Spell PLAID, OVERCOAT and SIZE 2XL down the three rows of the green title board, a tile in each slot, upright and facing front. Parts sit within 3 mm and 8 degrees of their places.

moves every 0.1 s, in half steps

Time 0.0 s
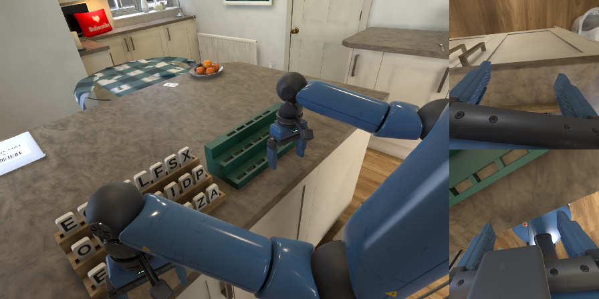C535 R534622402500600500588500547094e604573364 L455622309500600500412500453094e530587293

hold
R508500500 L504494505503494503500
R521500502 L510488514507484508500
R543500506 L523476529512476513500
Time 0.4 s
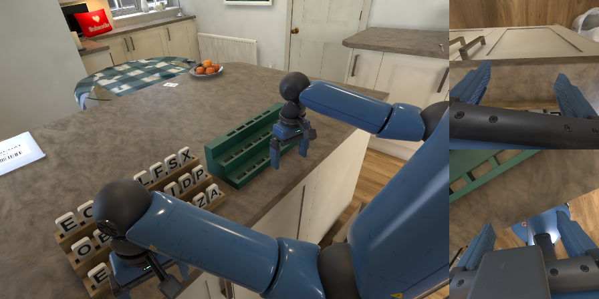C535 R537622402500600500588500547094e605574364 L456620311496600503416498446094e532587293

R567498509 L536462545515470516500
R595500509 L552446562516468518500
R617500513 L563434573518464518500
R625500515500500500500 L570430579518462520500
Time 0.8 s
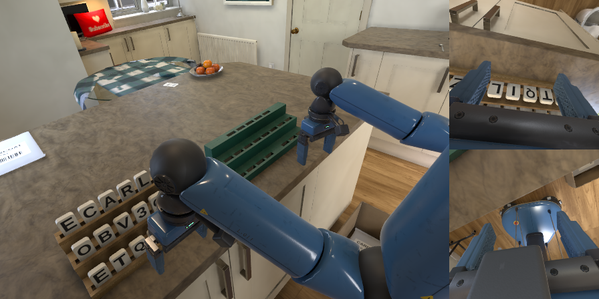C535 R559622405499600500588501547094e620583360 L468607325479597513434495425094e543590292

R625500515502500501500 L570428581518462520500
R613500514505500503500 L561434574518464520500
R597500511 L552444562518468518500
R571500508502500501500 L536460545517472514500
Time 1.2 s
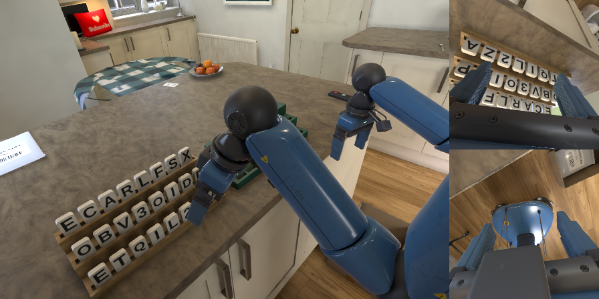C535 R583622408497600502588502547094e637589353 L482593340461590517457498410094e552591291

R543502506 L519474530514476512500
R520502504 L508486514509484508500
R507500502 L502496506503494503500
hold
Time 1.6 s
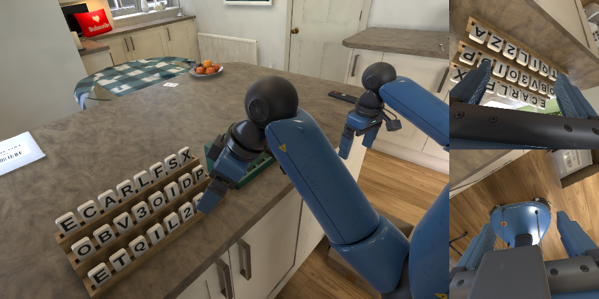C535 R587622408497600503588502547094e640589351 L483591343454587517466501406094e554591290

L499500498500500500500
hold
R500494500 L502494499
R500480500e500482500 L500480500e498482501
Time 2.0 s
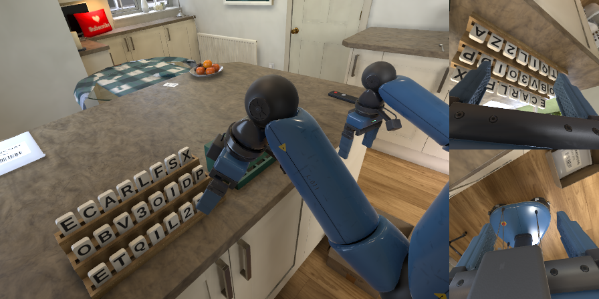C535 R587621408497600503588501547094e640589351 L483590343454587517466501406094e554591290

R500464500e501464498 L500464500e500464500
R500458500e501458498 L500458500e500456500
R501460498e501460498 L500460500e502460499
R501468498e501464498 L500470500e503464497
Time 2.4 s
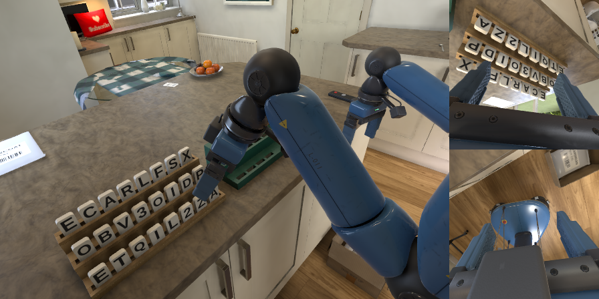C535 R587612408497600503588501547094e640581351 L483581343454587518466501406094e554582290

R500486500e501482498 L500486500e503480497
hold
hold
hold
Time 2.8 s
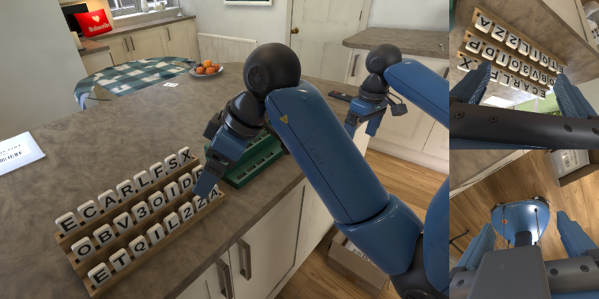C535 R587611408497600503588501547094e640578351 L483580343454587517466501406094e554580290

hold
hold
B505499491
B513497476
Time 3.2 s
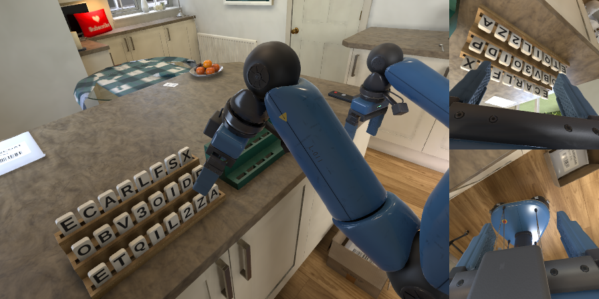C535 R589610409497600504589501545094e641578351 L484580347455587519464502407094e554580291

R499500504500500500500 B521494461
B524492454
B524493455
B519495465
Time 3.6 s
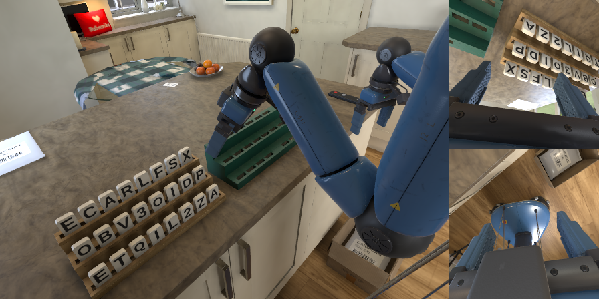C535 R603611424497600503594501533094e646578357 L490580376457587524452501412094e552580309

R502498493 B510497480
hold
hold
hold
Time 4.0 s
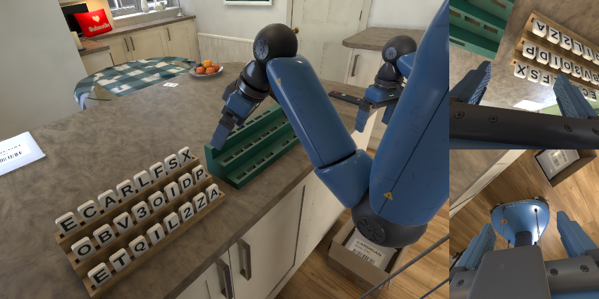C535 R605611424497600504595501531094e647579359 L492580378458587525450501413094e552580314

hold
hold
hold
hold
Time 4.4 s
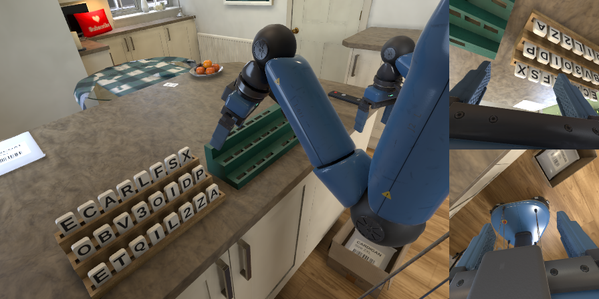C535 R605611425498600503595501531094e647579359 L491580380458587525450501413094e552580314

hold
hold
L499498496502498499460
L496502501501488496460
